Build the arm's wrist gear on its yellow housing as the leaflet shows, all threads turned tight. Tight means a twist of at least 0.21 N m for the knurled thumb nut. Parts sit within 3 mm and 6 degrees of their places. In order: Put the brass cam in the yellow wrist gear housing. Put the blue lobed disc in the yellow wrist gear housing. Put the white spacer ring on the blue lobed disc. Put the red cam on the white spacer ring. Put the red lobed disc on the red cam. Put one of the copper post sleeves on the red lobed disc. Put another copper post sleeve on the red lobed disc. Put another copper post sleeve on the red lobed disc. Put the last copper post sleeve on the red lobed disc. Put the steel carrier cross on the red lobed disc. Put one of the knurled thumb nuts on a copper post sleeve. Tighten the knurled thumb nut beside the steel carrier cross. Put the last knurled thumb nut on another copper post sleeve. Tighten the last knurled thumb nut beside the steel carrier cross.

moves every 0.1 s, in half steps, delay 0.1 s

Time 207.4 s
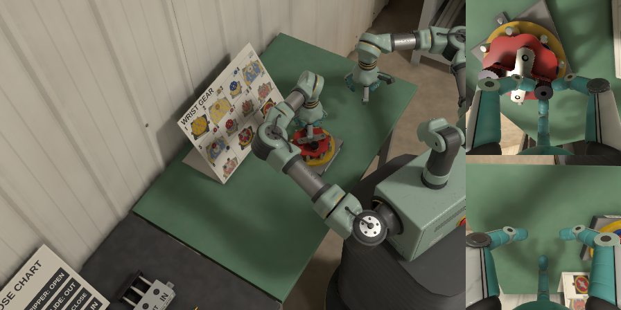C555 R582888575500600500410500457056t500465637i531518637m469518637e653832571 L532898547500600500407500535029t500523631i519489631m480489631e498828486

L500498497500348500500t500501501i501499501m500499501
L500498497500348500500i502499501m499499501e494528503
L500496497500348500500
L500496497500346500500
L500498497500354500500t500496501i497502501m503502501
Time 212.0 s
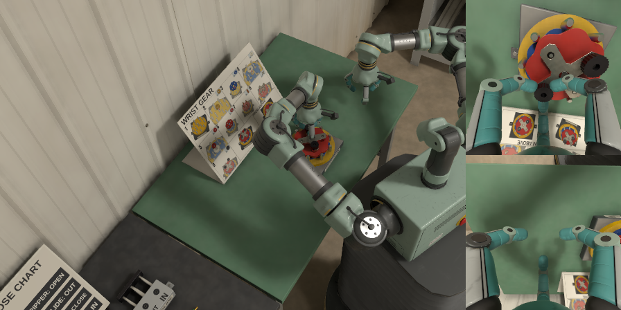C555 R582888575500600500410500457056t500465637i531518637m469518637e653832571 L532898547500600500519500402025t500520632i517490631m482489632e501821486

L500498497500354500500
L500498497500348500500m499500499
L500498497500346500500
L500498497500346500500
L499498496501346501500m500501499
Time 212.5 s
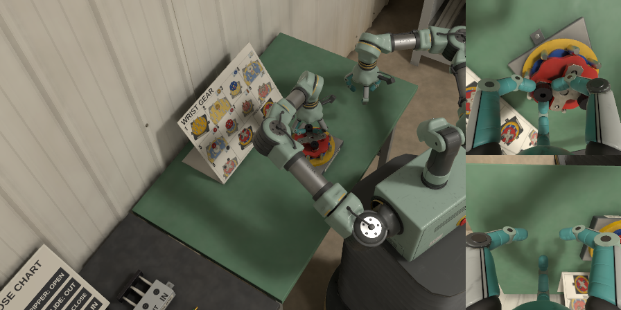C555 R582888575500600500410500457056t500465637i531518637m469518637e653832571 L532898547500600500592499461029t500523631i518488631m480488631e500822486

L499498496501346501500
L500498497500346500500
L500498497500346500500m500500501
L500498497500346500500
L499498496500346500500
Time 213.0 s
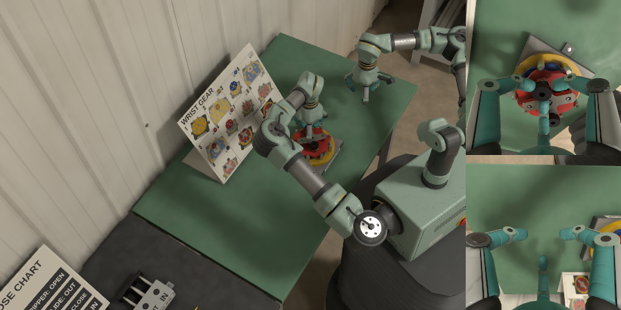C555 R582888575500600500410500457056t500465637i531518637m469518637e653832571 L532898547500600500581500559030t500523632i519488631m480489631e500824486

L500496497500346500500i500500499
L500496497500346500500
L500496497500346500500
L500498497500346500500
L500498497500346500500
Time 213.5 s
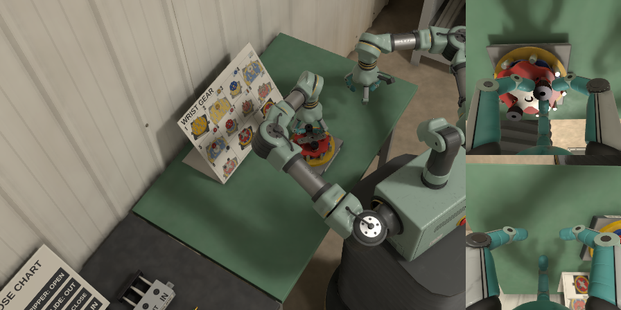C555 R582888575500600500410500457056t500465637i531518637m469518637e653832571 L532898547500600500490500600030t500523632i519488631m480489631e499826486

L500498497500346500500i500500501
L500498497500346500500t500501500
L499498496500346500500i501500501m500499500
L500498497500346500500t500501501i501500501m499499501
L500498497500346500500
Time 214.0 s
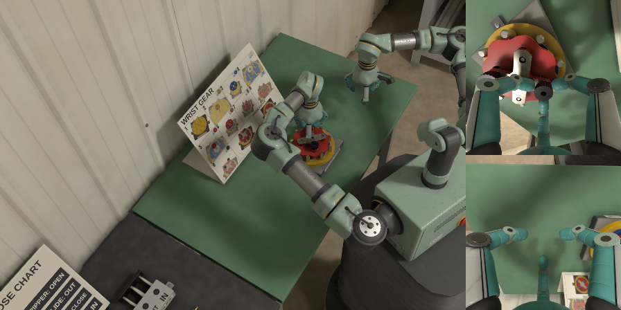C555 R582888575500600500410500457056t500465637i531518637m469518637e653832571 L532898547500600500410500543030t500524632i520488631m480489631e498828486

L500498497500346500500
L500496497500346500500
L500496497500354500500t500495500i497502500m503502500
L500498497500394500500t500489500i491505500m509505500
L500498497500446500500t500496499i495503498m505503498
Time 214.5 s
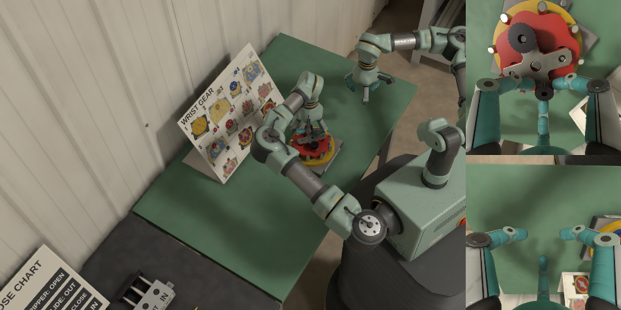C555 R582888575500600500410500457056t500465637i531518637m469518637e653832571 L532898547500600500416500446028t500522633i519489632m481489632e497831486

L500498497500520500500t500493494i490505492m510506492
L502500496500582500500t500488489i484509485m516510485
L502498496500624500500t500491493i488507490m512507490
L502494496500644500500t500492495i490507493m511506493
L502494496500652500500
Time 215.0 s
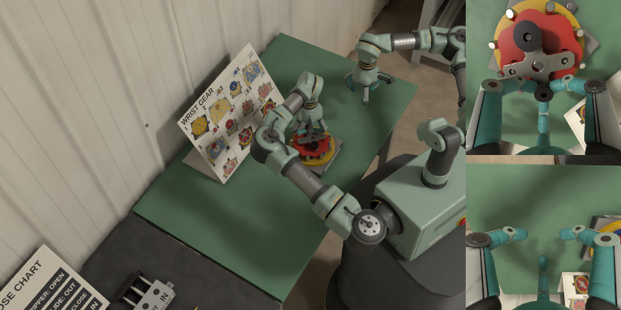C555 R582888575500600500410500457056t500465637i531518637m469518637e653832571 L532899547500600500404500471022t500519631i515491630m484491630e497830486

L500494497500654500500t500490494i488508491m513507491
L500494497500656500500t500488493i486509489m515508489
L501494499501656499500t500487492i485509488m516509488
L501494499501656499500
L501494499501654499500
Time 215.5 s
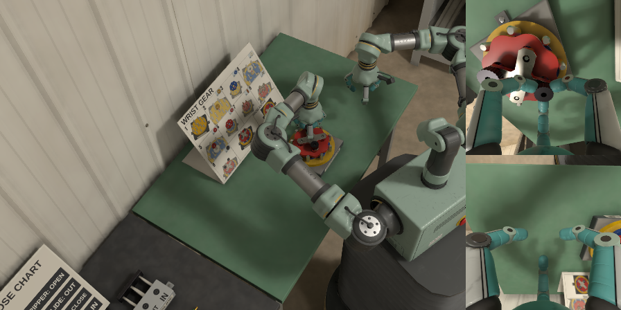C555 R582888575500600500410500457056t500465637i531518637m469518637e653832571 L532899547500600500426500568021t500519631i516491630m484491630e498827486

L500494497501654501500
L501494499501656501500
L501494499500656500500
L501494499500656500500
L503494497500656500500
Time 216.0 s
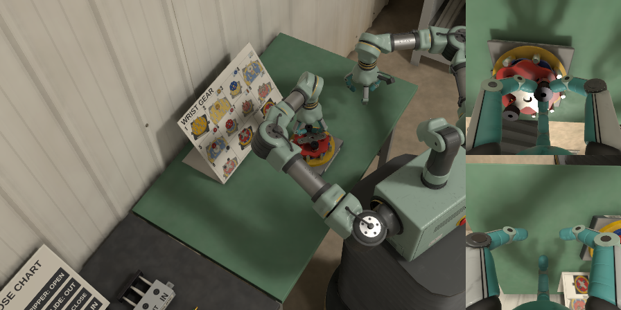C555 R582888575500600500410500457056t500465637i531518637m469518637e653832571 L532899547500600500521500598021t500519631i516491630m484491630e499825486

L503494497500650500500
L503494497500626500500
L503494497500598500500
L503494497500576500500
L503494497500566500500
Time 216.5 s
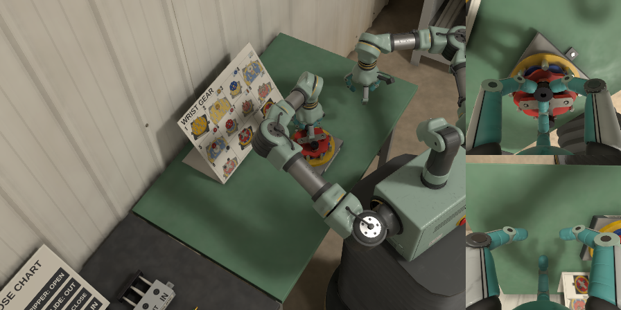C555 R582888575500600500410500457056t500465637i531518637m469518637e653832571 L532899547500600500588500547021t500519631i515490630m484491630e500823486

L503494497500562500500i485511488
L503494497500560500500
L503494497500560500500
L503494497500560500500
L503494497500560500500
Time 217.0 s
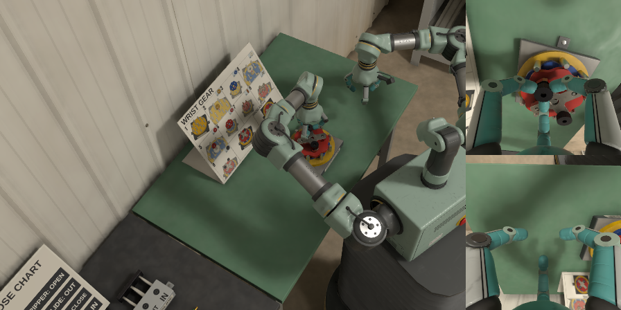C555 R582888575500600500410500457056t500465637i531518637m469518637e653832571 L532899547500600500600500507021t500519631i515489630m483492631e500823486

L503494497500560500500i487513489
L503494497500560500500
L503494497500560500500i488516488m518505488
L503496497500560500500
L503496497501558501500
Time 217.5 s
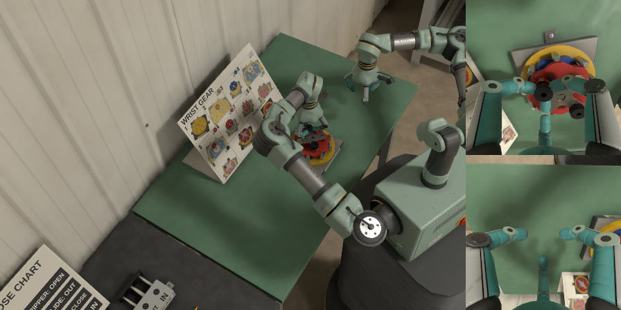C555 R582888575500600500410500457056t500465637i531518637m469518637e653832571 L532899547500600500595500468021t500518631i514489630m482494631e500822486

L502496496501558501500t500489493i488515488m519504488
L502496496500558500500
L502494496500548500500m520503487
L502496496500538500500
L502496496500528500500
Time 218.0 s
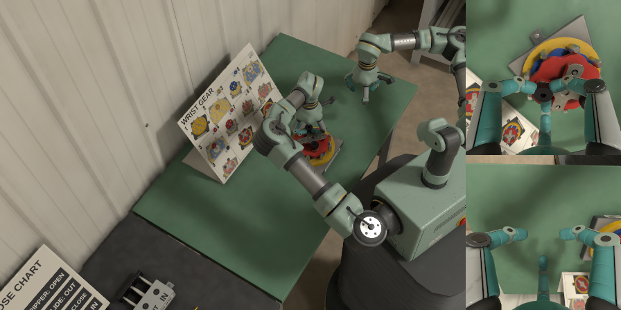C555 R582888575500600500410500457056t500465637i531518637m469518637e653832571 L532899547500600500577500436021t500518631i514489630m482494630e500822486

L502496496500524500500i489516488m520502487
L500498497500500500500
Li489517488m521501488
hold
hold
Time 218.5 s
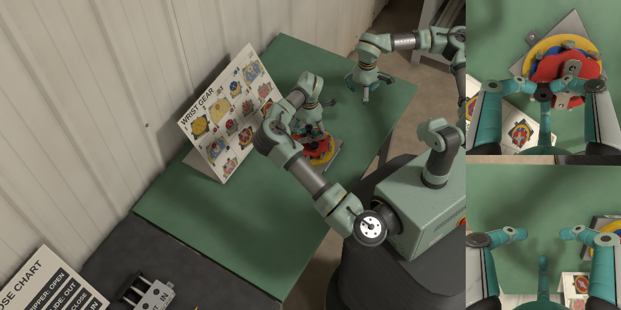C555 R582888575500600500410500457056t500465637i531518637m469518637e653832571 L532899547500600500573500432021t500518631i515490630m483493630e500822486

hold
Lt500490494i487512489m517505489
Lt500495497i494506496m508502496
L502496496t500501500i500500501m500501500
Lt500502500i502500500m499499500
Lt500503500i503500500m499498500
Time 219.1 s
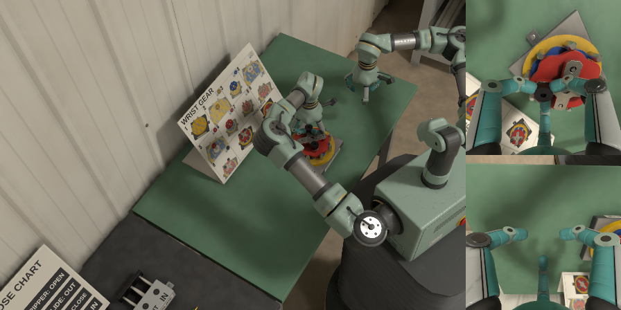C555 R582888575500600500410500457056t500465637i531518637m469518637e653832571 L532898547500600500574500432024t500520631i515488631m481493631e500822486

Lt500504500i503499499m498497499
Li503499500
Li502499500
Li502500501m499499501
Lt500502501i502500501m499498502
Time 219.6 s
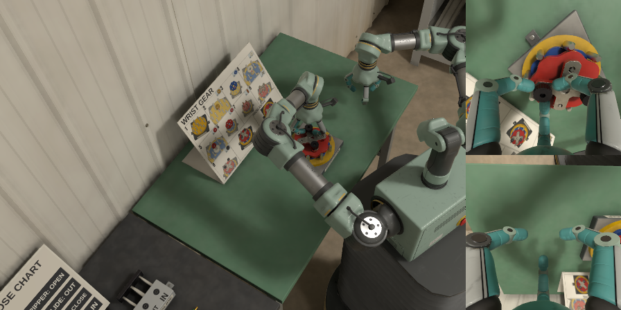C555 R582888575500600500410500457056t500465637i531518637m469518637e653832571 L532898547500600500573500432033t500525632i520487631m478489632e500822486

Li502500501m499498502
Li502500501m499498501
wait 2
L500464497m500499500
L497432494t500504500i504498500m497497500
L488406481500498500500t500509504i511494507m490493507
L472400460500496500500t500511507m490494507
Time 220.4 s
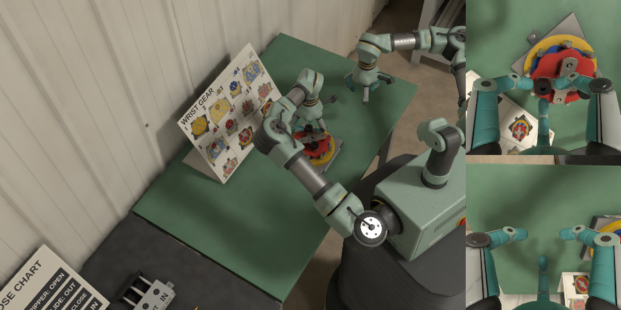C555 R582888575500600500410500457056t500465637i531518637m469518637e653832571 L532891547500600500573500432044t500530633i526485634m474485634e501817484

L454398434500494500500
L436394415500492500500
L429398405500492500500t500502502i501499501
L429408405500492500500t500501500
L442432418500494500500t500499499
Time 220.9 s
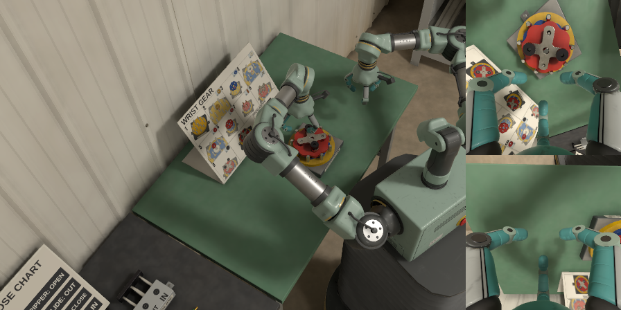C555 R582888575500600500410500457056t500465637i531518637m469518637e653832571 L521872532500600501576500436060t500538640i533481639m467481639e493805467

L455458436t500499499
L472478460t500500501
Lt500501501
hold
hold
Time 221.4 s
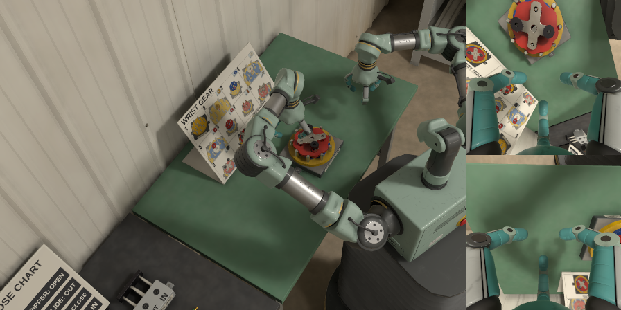C555 R582888575500600500410500457056t500465637i531518637m469518637e653832571 L515866524500600501577500437060t500538640i533481640m467481639e489802458

hold
hold
hold
L501498499
hold
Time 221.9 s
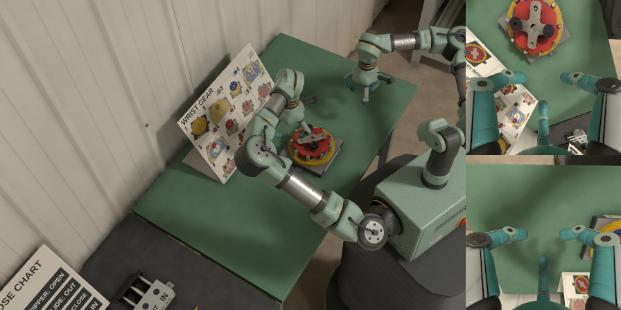C555 R582888575500600500410500457056t500465637i531518637m469518637e653832571 L515866524500600500578500437060t500538640i533481640m467481639e489802458

hold
hold
hold
hold
hold
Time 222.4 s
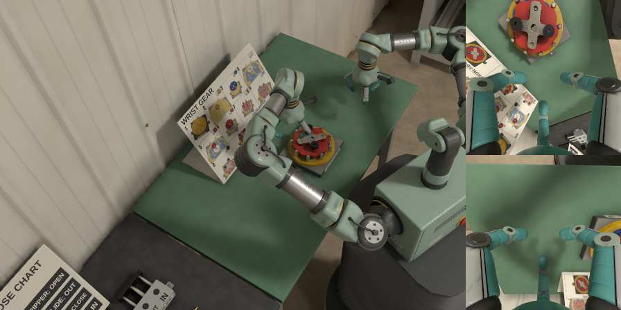C555 R582888575500600500410500457056t500465637i531518637m469518637e653832571 L515866524500600500578500437060t500538640i533481640m467481639e489802458

done
